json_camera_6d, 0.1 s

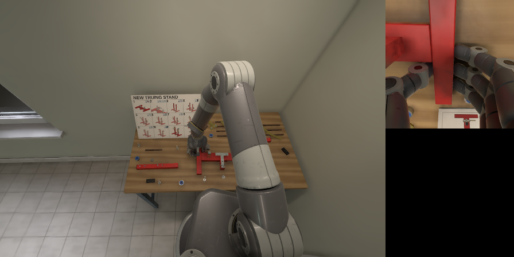R 30 140 1054, 2 56 83, -100 -2 4, 24, tips 0 -34 177, 30 13 175, 0 14 175, -30 15 175. Base. Camera 981, 0 -55 -83
{"arm": {"position": [0.030, 0.140, 1.054], "rotation": [-0.038, 0.829, -0.558, -0.999, -0.021, 0.037], "gripper": 0.024, "thumb": [0.000, -0.034, 0.177], "index": [0.030, 0.013, 0.175], "middle": [0.000, 0.014, 0.175], "ring": [-0.030, 0.015, 0.175]}, "base": [0.000, 0.000, 0.000]}

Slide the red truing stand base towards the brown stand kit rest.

{"arm": {"position": [0.016, 0.138, 1.055], "rotation": [-0.033, 0.832, -0.554, -0.999, -0.025, 0.022], "gripper": 0.009, "thumb": [0.000, -0.001, 0.165], "index": [0.030, 0.008, 0.173], "middle": [0.000, 0.008, 0.173], "ring": [-0.030, 0.009, 0.173]}, "base": [0.000, 0.000, 0.001]}
